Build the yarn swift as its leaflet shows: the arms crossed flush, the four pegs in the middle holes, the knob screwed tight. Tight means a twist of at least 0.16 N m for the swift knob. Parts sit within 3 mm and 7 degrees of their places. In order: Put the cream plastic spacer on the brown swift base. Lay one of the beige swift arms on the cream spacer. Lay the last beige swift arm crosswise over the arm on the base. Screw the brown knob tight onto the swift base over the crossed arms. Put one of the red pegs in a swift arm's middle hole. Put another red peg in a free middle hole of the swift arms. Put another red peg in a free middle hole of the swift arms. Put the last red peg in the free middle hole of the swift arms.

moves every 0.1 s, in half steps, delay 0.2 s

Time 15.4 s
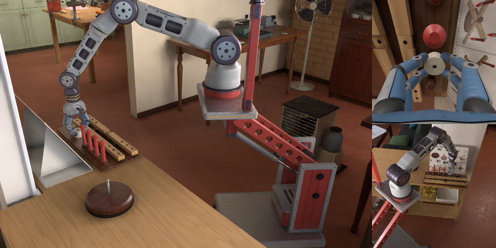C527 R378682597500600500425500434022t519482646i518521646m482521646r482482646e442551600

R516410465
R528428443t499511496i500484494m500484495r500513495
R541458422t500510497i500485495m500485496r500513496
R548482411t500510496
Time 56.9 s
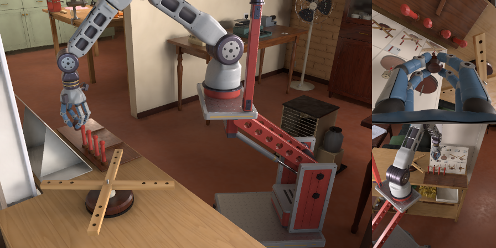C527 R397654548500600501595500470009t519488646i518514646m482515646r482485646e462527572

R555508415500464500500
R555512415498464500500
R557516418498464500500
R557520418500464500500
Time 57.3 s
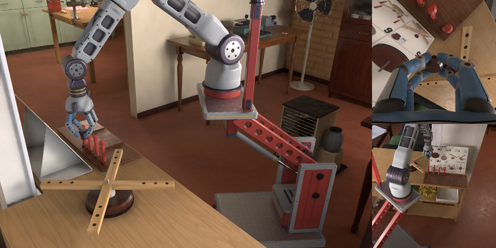C527 R408655530500600500600500498009t519488646i518514646m482515646r482485646e468527561

R557520418500464500500
R557520418500464498500
R557518418500464498500
R557522420498464500500
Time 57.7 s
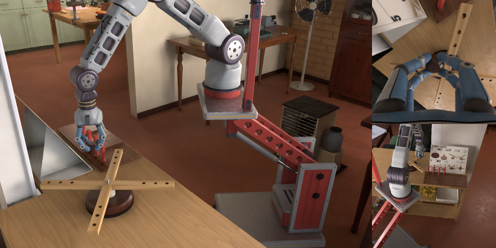C527 R421659512500600500597500525009t519488646i518514646m482515646r482485646e473529550

R552526427498468500500
R536534447500478500500
R519534472500488500500
R507524491
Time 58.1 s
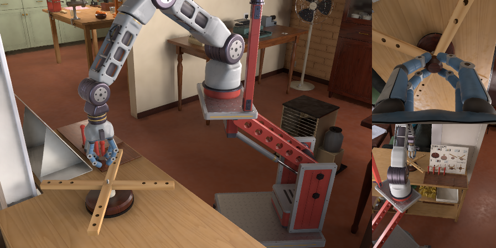C527 R432665495500600500587500548009t519488646i518514646m482515646r482485646e478534540

R500506498498498500500
R500500500
hold
R500502500
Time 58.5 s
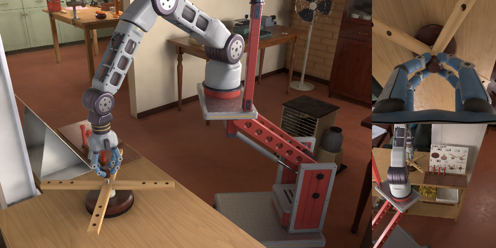C527 R434669493500600500585500552009t519488646i518514646m482515646r482485646e477536539

R500506500
R500512500
R502518500
R500520498
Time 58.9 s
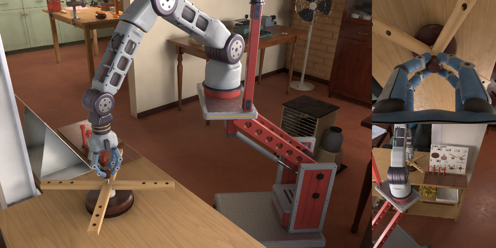C527 R434670493500600500585500552009t519488646i518514646m482515646r482485646e477537538

R500518498
R500518500t499504498i500494497r500504499
R500518500t499505498i500493497m500493498r500505499
Ri500491497m500491498
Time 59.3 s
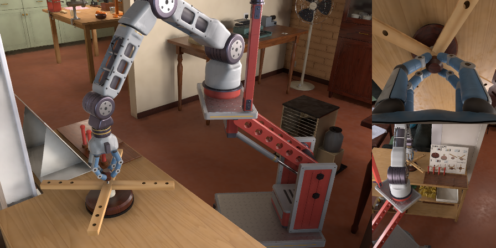C527 R434672493500600500585500552009t519489645i518514645m482516646r482486645e476539538

Rt499506498r500507498
Rm500492498
hold
R500502500
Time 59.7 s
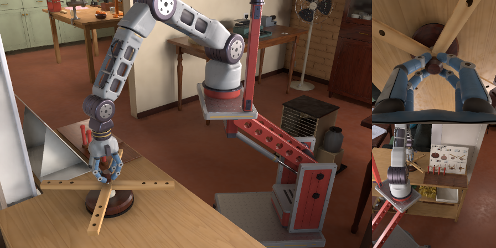C527 R434674493500600500585500552009t519488646i518513645m482515646r482485646e476540537

R500506500
R500506502
R500504502
hold
